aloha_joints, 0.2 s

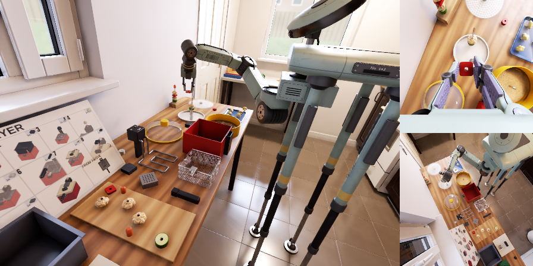R joints 59 113 -72 103 93 -112 -68, 710 -113 224, 16 -40 -90, -93 -37 0, 30. Torso joints 617. Base. Camera 248 925 546, 29 -83 -48, -93 -37 7
[1.035, 1.965, -1.259, 1.805, 1.619, -1.948, -1.193, 0.25, 0.617, 0.000, 0.000, 0.000]

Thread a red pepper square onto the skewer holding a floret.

[1.115, 1.932, -1.277, 1.785, 1.561, -1.912, -1.297, 0.24, 0.618, 0.000, 0.000, 0.000]
